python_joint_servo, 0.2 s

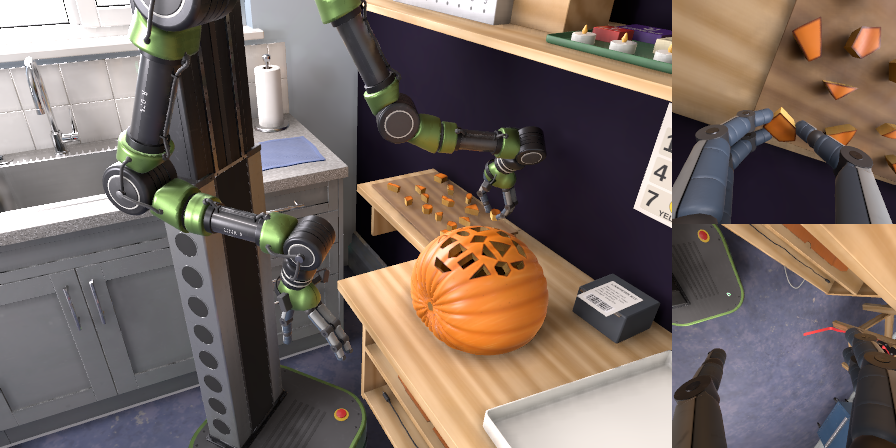R joints -7 -31 117 5 -107 16, 258 -203 67, 30 -6 -95, 94 -14 31, 126, tips 0 -75 146, 12 74 147, -12 74 147. L joints 26 20 64 -32 -108 -50, 472 479 70, 3 7 -100, -93 37 0, 23, tips 0 20 145, 12 -20 146, -12 -19 147. Torso joints 815. Base. Camera 626 -830 778, -39 76 -52, 90 45 -1
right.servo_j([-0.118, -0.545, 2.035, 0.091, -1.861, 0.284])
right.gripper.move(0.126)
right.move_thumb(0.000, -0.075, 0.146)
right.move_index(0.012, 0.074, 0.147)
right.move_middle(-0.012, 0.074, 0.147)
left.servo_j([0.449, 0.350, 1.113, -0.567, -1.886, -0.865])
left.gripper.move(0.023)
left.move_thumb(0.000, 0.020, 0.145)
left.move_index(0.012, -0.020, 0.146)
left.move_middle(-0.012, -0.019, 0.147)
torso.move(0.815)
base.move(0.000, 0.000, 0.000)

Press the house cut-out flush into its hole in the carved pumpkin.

left.servo_j([0.446, 0.339, 1.143, -0.546, -1.896, -0.838])
left.gripper.move(0.008)
left.move_thumb(0.000, 0.011, 0.142)
left.move_index(0.012, -0.013, 0.145)
left.move_middle(-0.012, -0.013, 0.144)
